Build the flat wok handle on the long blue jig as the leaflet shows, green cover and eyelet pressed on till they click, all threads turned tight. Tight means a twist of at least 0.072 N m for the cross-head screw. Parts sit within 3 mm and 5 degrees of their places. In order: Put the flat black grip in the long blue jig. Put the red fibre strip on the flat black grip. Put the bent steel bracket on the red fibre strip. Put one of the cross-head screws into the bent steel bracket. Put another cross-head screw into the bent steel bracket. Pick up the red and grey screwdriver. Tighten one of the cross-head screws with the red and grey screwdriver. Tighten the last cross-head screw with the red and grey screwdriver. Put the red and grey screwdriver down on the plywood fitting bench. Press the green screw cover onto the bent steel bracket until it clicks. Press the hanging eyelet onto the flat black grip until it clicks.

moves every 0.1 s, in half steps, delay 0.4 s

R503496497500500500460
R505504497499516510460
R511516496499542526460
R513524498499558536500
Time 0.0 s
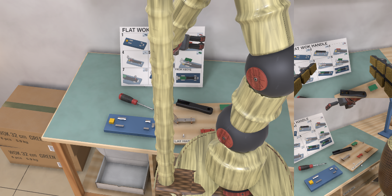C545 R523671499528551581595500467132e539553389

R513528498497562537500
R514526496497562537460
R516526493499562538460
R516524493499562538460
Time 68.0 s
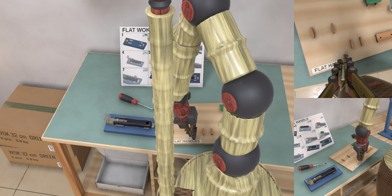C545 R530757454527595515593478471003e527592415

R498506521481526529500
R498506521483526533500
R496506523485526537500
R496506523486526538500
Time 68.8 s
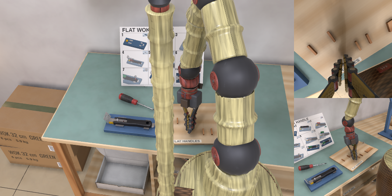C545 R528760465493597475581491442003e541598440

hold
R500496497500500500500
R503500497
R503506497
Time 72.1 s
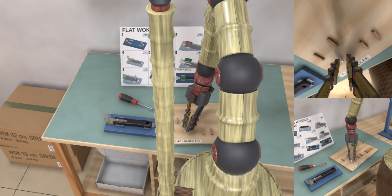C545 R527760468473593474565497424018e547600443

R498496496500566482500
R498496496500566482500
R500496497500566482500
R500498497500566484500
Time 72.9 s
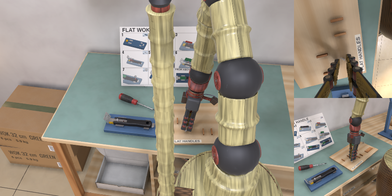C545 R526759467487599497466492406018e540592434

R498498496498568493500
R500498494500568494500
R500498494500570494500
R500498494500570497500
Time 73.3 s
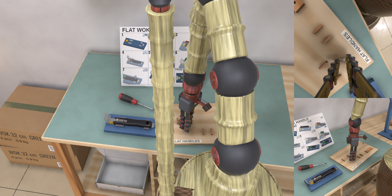C545 R526759466495600500425496434018e536591434

R498498496500568500500
R498498496500568500500
R498500496500570500500
R497500495500570500500
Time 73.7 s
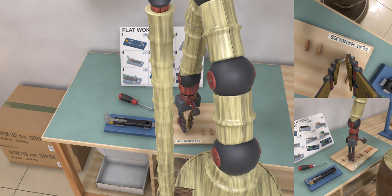C545 R525760466499600500404499474018e534591434

R497498495500570500500
R498498496500568500500
R498498496500564500500
R498498496500540500500
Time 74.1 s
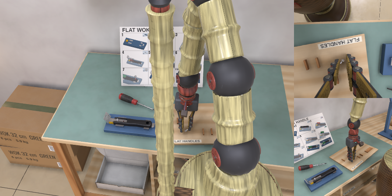C545 R525760465500600500403500525018e533592434

hold
hold
hold
R500508500
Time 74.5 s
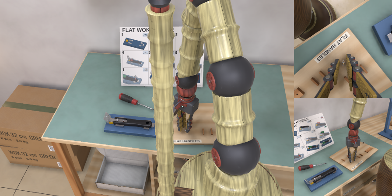C545 R524761465500600500430500572018e532592433

R500518500
R500520500
R501516498
R501508498
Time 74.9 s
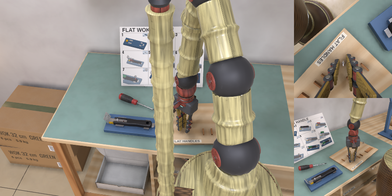C545 R524761464500600500432500573018e532592433

hold
hold
R503498497500502500491
R503496497
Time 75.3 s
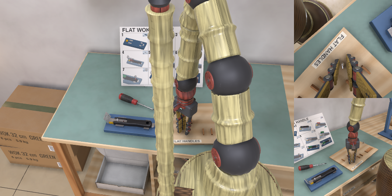C545 R523765465500600500432500573018e531595437

R501496498500500500490
R501496498
hold
hold
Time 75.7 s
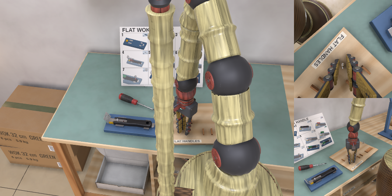C545 R523765465500600500432500573018e531595437

hold
R501466498
R497436500502502501500
R475432508499508507500
R447446516494516516500
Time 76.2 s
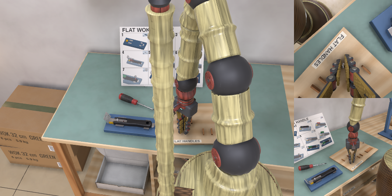C545 R523765465500600500432500573009e531595437

R421460528492522525500
R402466538493528530500
R394468539490530533500
R392468537490530533500
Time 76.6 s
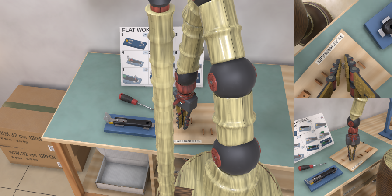C545 R521755466498600500434498575009e533588428

R394474539492530535500
R394480539492532535500
R394486539492532535500
R394492539492532535500
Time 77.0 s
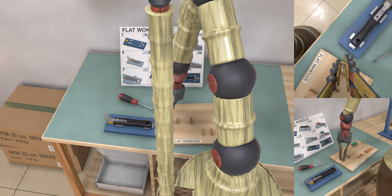C545 R502748472479598496450492586009e532588427

R394500539492532535500
R394504539493532536500
R394510539493532536500
R397514538492532535500
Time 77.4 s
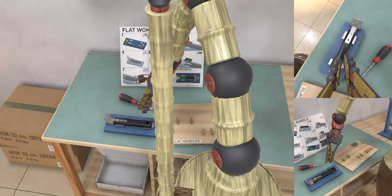C545 R478744481456590497473490596009e528592432

R401516537493532533500
R412520533495528530500
R444532520497520519500
R475544508499510510500
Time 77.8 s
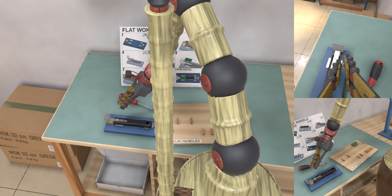C545 R452746490434575505501494600009e518604441

R493550502500504506500
R501550498
R501530498
R503510497
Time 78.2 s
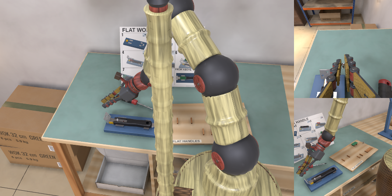C545 R436752496424564514518500598009e510615447

hold
hold
R505502497
R511508496
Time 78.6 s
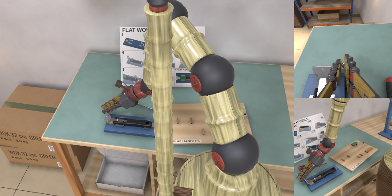C545 R436761497423562515519501598009e508621450

R513506498
R513500498
R512496495
R512496495
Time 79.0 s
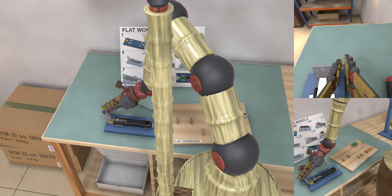C545 R436762496423562515519500598009e508621451

R512496495
R514498496500500500497
R512496495500500500506
R512496495
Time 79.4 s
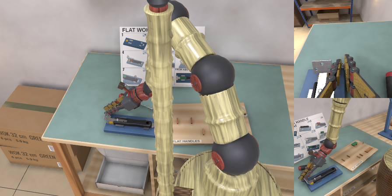C545 R438763496423562515519500598009e510622451

hold
hold
hold
hold
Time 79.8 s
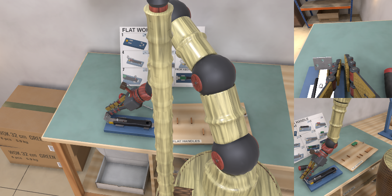C545 R441763496423562515519500598009e511622452

hold
R501494498
R497488500
R490484499
R487478500
R491458498
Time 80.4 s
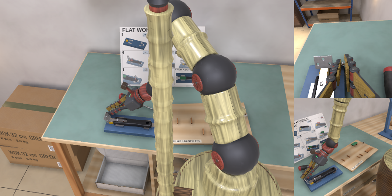C545 R441763496423562515519500598009e511621452

R498438496500500497500
R509440489493498486500
R518458481485496474500
R524478478482498466500
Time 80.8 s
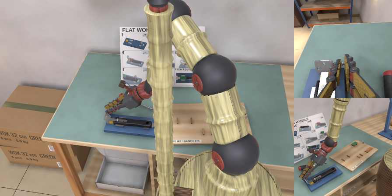C545 R439759496423562515519500598009e511620450

R526492475481498463500
R526496472483498462500
R528498474488498461500
R528498474492498459500
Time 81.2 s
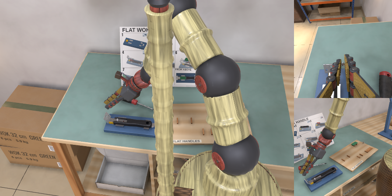C545 R442749492434575508519506598009e513606441

R528498474494498461500
R526500475498498459500
R530502473502496457500
R529504475503496456500
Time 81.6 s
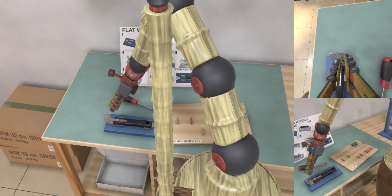C545 R448749487458591500520510598009e510600436

R524516481504498464500
R513532490505500478500
R507528495502500491500
hold
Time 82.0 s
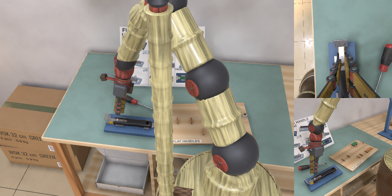C545 R453749483482598499520504598009e506598432

hold
hold
R501502496
R497506497
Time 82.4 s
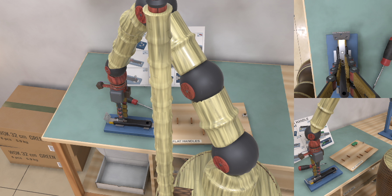C545 R455755481496600501520500598009e500602432

R497508497
R500504497
R503500497501500498500
hold
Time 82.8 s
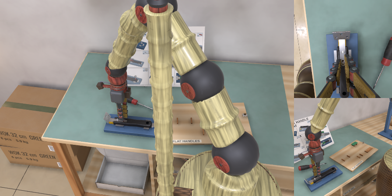C545 R455756481496600501520500598009e499602432

R501496498500500500500
hold
hold
R501498498
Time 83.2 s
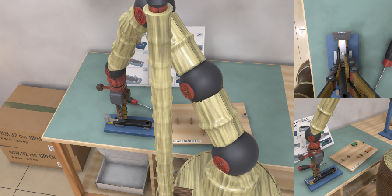C545 R455757481497600501520499598009e498603432

hold
R501500498
R501500498
R501500498
R501500498
